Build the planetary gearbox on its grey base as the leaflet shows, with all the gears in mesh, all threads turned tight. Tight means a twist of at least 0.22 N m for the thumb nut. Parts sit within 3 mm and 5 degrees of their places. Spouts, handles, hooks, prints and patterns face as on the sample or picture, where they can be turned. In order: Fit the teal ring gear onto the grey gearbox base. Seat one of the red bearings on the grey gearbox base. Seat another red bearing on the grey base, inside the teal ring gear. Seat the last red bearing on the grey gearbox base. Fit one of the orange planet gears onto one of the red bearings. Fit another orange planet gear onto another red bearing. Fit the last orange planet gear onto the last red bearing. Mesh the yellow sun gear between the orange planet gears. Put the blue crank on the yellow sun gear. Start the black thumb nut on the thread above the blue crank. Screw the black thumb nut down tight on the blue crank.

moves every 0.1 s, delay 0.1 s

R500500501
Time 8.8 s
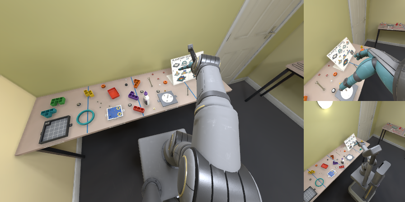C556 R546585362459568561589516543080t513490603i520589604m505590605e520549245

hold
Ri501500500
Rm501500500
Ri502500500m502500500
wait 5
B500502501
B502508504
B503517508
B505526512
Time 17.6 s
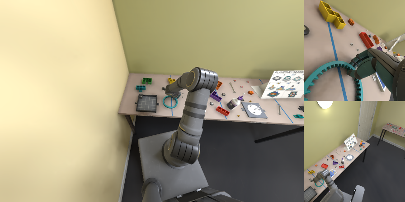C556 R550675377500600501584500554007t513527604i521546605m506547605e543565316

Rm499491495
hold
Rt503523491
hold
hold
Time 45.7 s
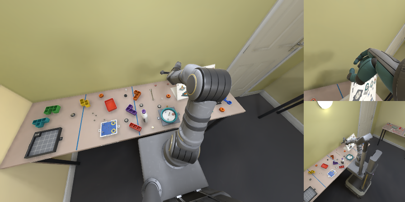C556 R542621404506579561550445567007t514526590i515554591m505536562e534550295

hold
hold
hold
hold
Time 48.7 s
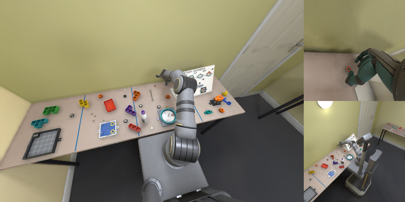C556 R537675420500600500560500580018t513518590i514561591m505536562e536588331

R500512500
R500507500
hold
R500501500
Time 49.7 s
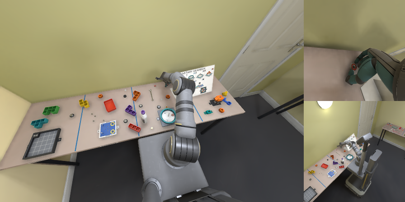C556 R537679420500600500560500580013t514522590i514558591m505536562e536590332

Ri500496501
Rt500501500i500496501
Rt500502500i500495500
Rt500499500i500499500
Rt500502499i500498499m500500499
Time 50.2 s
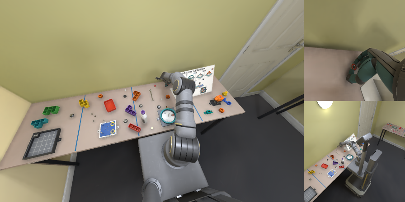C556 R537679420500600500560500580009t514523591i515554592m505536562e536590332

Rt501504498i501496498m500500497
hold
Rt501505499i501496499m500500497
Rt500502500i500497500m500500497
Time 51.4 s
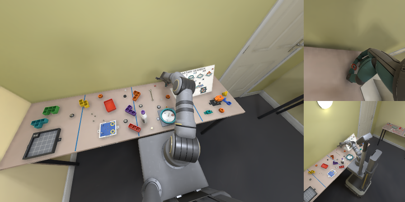C556 R537678420500600500560500580008t515524590i515553591m505537555e536590331

R501474499505499499500m500500501
R500462499510499499500m500500502
R501451498515498498500t500501499
R501442498519498498500
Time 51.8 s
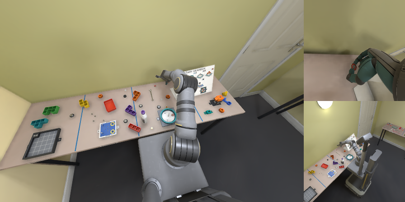C556 R537668420501600509559492580008t515524590i515554591m505537556e536581328

R502436497521498498500
R502433497522498498500
R503433497522497498500
R503433498522497498500
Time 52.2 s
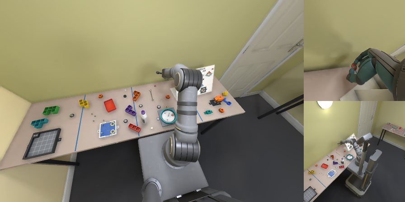C556 R537649420503595530557473578008t515524590i515554591m505537556e533569321

R505435499522497498500
R505439499521498498500
R505448500518498499500
R504460500514499499500
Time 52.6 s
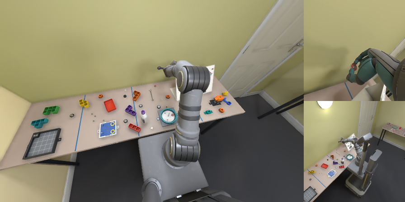C556 R539626420504584554553452570008t515524590i515554591m505537556e532557310

R503474501509499500500
R502486501
hold
R500498500501500500500
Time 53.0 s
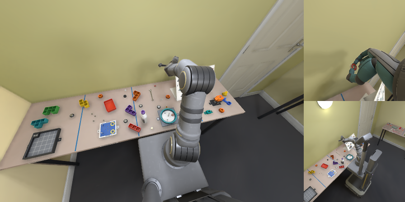C556 R540619420504579561553447566008t515524590i515554591m505537556e532556307

hold
R500500500
hold
B499501500
B494507500
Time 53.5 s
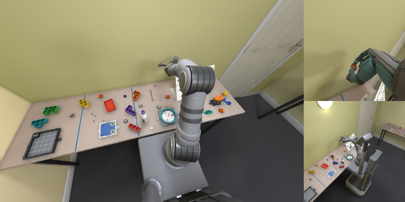C556 R540619420504579561553446566008t515524590i515554591m505537556e532556307

B486519500
B477532500
B471541500
B469543500
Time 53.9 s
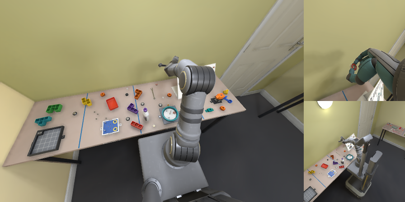C556 R539620420504579561553447566008t515524590i515554591m505537556e532556306

B471539501
B478530501
B487517500
hold
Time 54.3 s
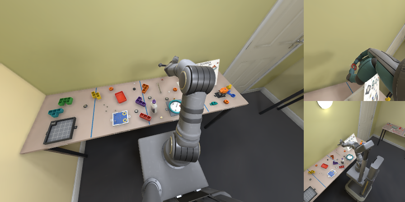C555 R540619421504579561553446566008t515524590i515554591m505537556e533556307

hold
hold
hold
hold
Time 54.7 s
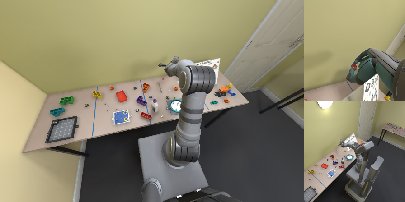C556 R540619420504579561553446566008t515524590i515554591m505537556e532556307

hold
hold
R501503493498499500500
R502507484495498500500
R504514470491497501500
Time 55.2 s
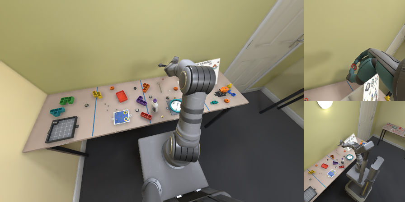C556 R540620418504580560552448567008t515524590i515554591m505537556e532555306

R506520458488496501500
R507527447485495501500
R507532442483494501500t500501500i501497499
R508535440481494500500t500502500i501496499
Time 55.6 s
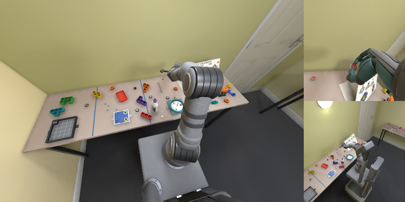C556 R541627406500587550550457575008t515524590i515554591m505537556e533551300

R508538440480494500500m500500499
R508540441480494499500t500504499i500495498
R507543443481494499500t500504498m500500498
R506546446481493498500t500505498m500500498
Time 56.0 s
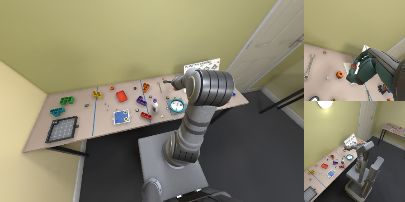C556 R543639386498595530544474586009t515524591i515553592m505537555e533548292

R506549449481493498500
R505553456482494498500m500501498
R504553464483494498500
R503546477486495498500
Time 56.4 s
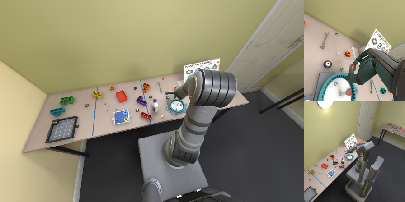C556 R545655369498599510537491592009t514524591i515553592m505538553e534548292

R502535487490497498500
R501521495
hold
R500503500
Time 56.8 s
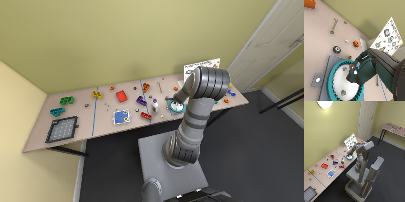C556 R545667364500600499534501594009t514524591i515553592m505538553e536552300

hold
hold
R500502501497500500500
R499503502495500501500
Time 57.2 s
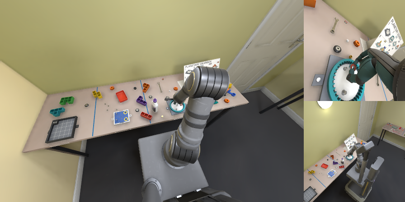C556 R545667364500600499534501594009t514524591i515553592m505538553e536552300

R499507503491500502500
R498509504488500503500
R498509504488500503500
R498506504491499503500
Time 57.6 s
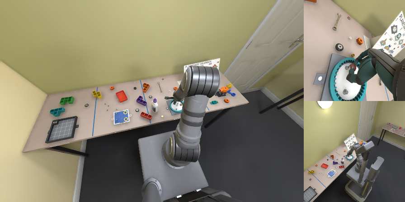C556 R545669364498599489534511593009t514524591i515553592m505538553e533553303

R499505503
R500506501498500501500
R500508500
R500509500
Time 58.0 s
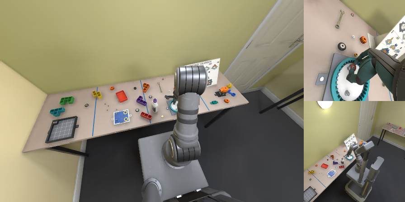C556 R544672365496598483533518593009t514524591i515553592m505538553e527555307

hold
hold
R501502501
hold
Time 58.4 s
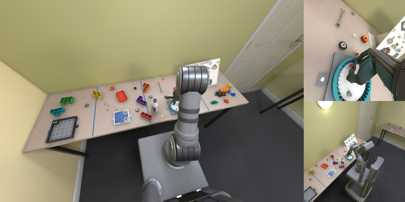C556 R544673365496599483533517593009t514523591i515552591m505538553e529556308

hold
R500501500t501504498i501497499
R500500500t500501499i500499500
R500496500501500500500t500499500i500501500
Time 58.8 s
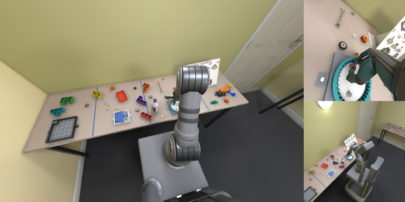C556 R544673365496599483533517593009t515523591i515552591m505538553e529556307

R500493499502500499500i500502500
R501494498506500498500t500497500i500503500
R501496497510500497500t499499500i499503500m500499503e536496489
R501498498512500497500i499503500m500499506e540498491
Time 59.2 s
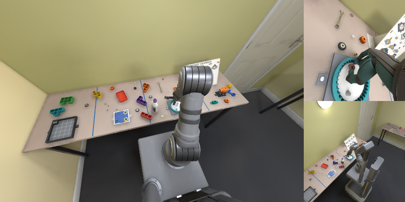C556 R545672364498599488533512594013t515521591i515555591m505538553e534554305

R500497499512500498500m500498506
R498497500509500499500m500499506
Rm500500504
R499500501t500500499
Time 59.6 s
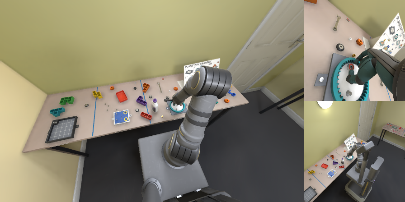C556 R544671364500600499534501594012t514521591i514557591m505536561e541554303

Rm500500502
Rm500500501
hold
Rt501504500i501496500
hold
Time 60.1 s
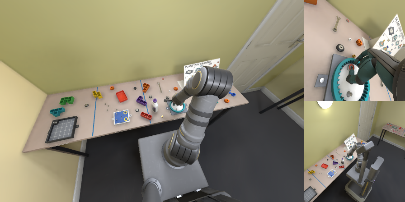C556 R544671364500600500534500594011t514522590i514556591m505536562e542554303

Rt501504500i501495500
hold
Rt500502500
Rt500502500
Rt500501499i500497499
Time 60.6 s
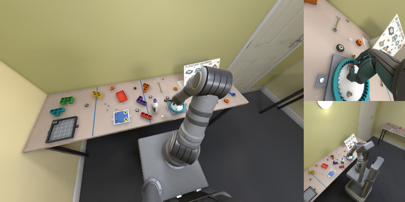C556 R544671364500600500534500594004t515527590i515551591m505536562e542554303

Rt500498500i499500500
Rt500501499i500498499
Rt501509496i502491496m500500498
Rt500500501i500500501m499500500
Rt499499502i499503502m500500501
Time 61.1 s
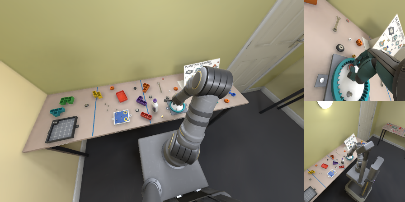C556 R544671364500600500534500594000t515531588i516546589m505536561e542554303

Rt499496502
hold
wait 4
R500502500
R500505500
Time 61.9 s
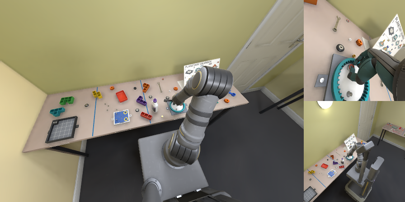C556 R544671364500600500534500594003t514528590i515551592m505536563e542554303

R500508500
R500509500
R500510500
R500511500t500500501
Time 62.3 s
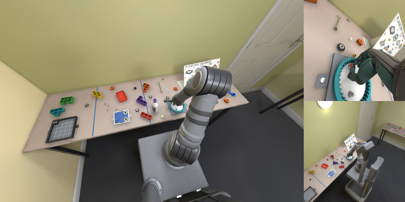C556 R544673364500600500534500594003t514528590i515551591m505536563e543556305

R500512500
R500511500
R500511499
R500511499499500500500t501499502
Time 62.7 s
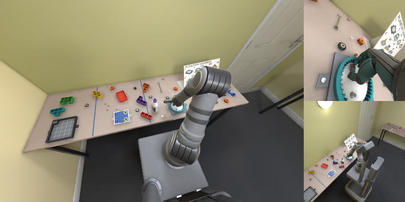C556 R544675365500600501533499594001t514529589i515549590m505536563e544557307

hold
Rt501498502m500500499
hold
Rm500500498
R501505499m500500499
R501497499t500497502i499503502
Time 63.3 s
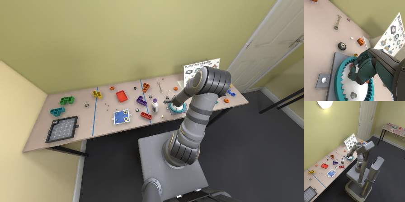C556 R544675365501600502533498594001t514529588i516549589m506536562e544557307

R500489499500500501500i499504502m500500501
R500482500502501501500t500496502i499504502
R498472503506503503500
R496462508511506504500
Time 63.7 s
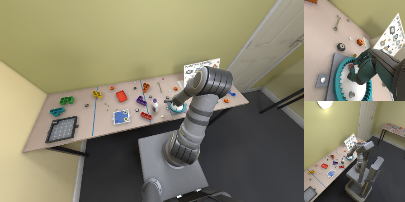C556 R544672364500600502534499594005t514526590i515552591m506536562e543555304

R492454517515508505500
R487449526518509505500
R482450534520510505500
R478454541521510505500
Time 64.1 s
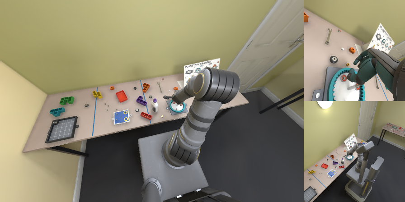C556 R541657370495598519542485589007t514525591i515553592m506536562e538549294

R476459545522510505500
R474464549522510504500
R473469550522510503500
R473473549521510502500e499515529
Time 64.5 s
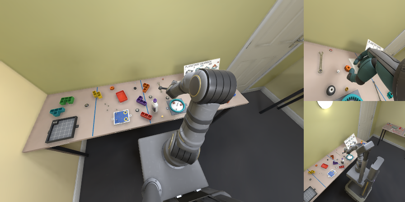C556 R535644384494592540552469580007t514525591i515553592m506536562e536549295

R477479543518509502500
R482485533514507501500
R488491522509504501500
hold
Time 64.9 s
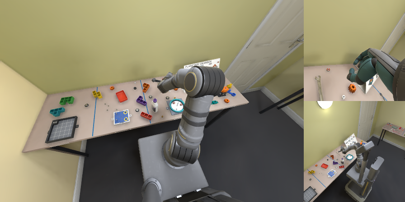C556 R527636400498581559561454565007t514525591i515553592m506536562e535554305

hold
hold
R500500501
hold
B501499500
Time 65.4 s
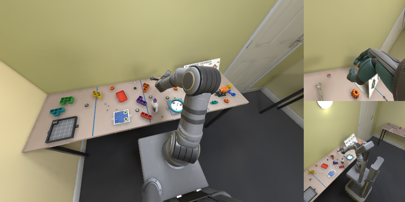C556 R525635402498579561561452563007t514525591i515553592m506536562e535555306

B508495500
B521487500
B534479500
B541475500
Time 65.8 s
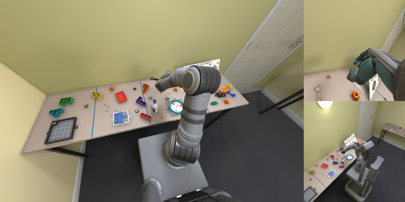C555 R526635402498579562561452563007t514525591i515553592m506536562e536555310

B540475500
B532480500
B519488500
hold
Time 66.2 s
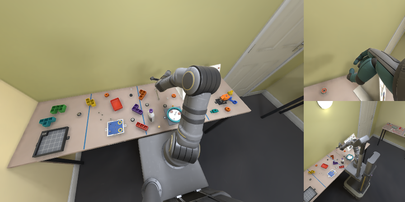C556 R525636401498579561561453563007t514525591i515553592m506536562e535555305

hold
hold
hold
hold
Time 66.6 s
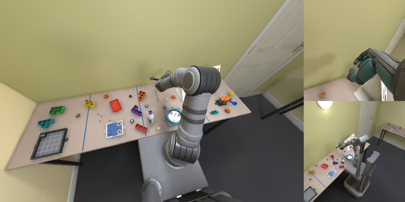C556 R525635402498579561561452563007t514525591i515553592m506536562e535555306

R499500503498500500500t500495500i500505500
R497502506495501500500t499492500i499508500
R494509512490502500500
R492516518486503500500
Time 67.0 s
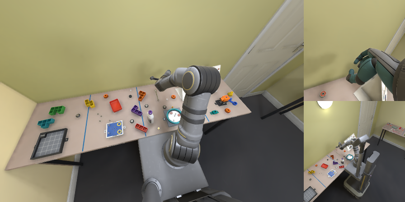C556 R525636403498581559562454564015t514520591i514559592m506536562e535556307

R491525522482503500500
R490531523480503501500
R490535522478503501500
R491537521478503501500
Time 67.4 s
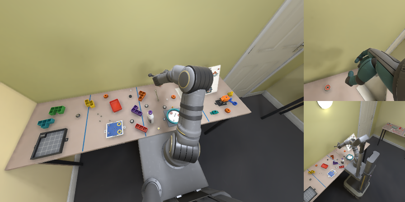C556 R523642408500589545564466569019t513517591i514561592m506536562e534560313

R493539518478503501500
R494540515478504501500
R496539511479503500500
R497536508481503500500
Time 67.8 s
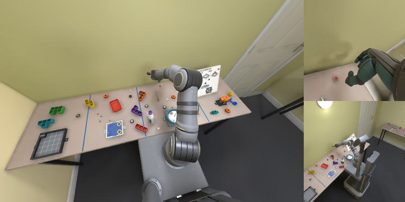C556 R520655414500598521567484572019t513517591i514561592m506536562e533572323

R499530505485502500500
R499523503489502501500
R501514501
R501507500497500500500
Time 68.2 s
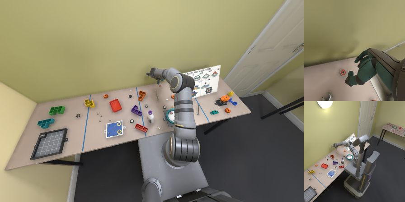C556 R519667415500600502570499572019t513517591i514561592m506536562e532585330

R500502500499500500500
R500500500
hold
hold
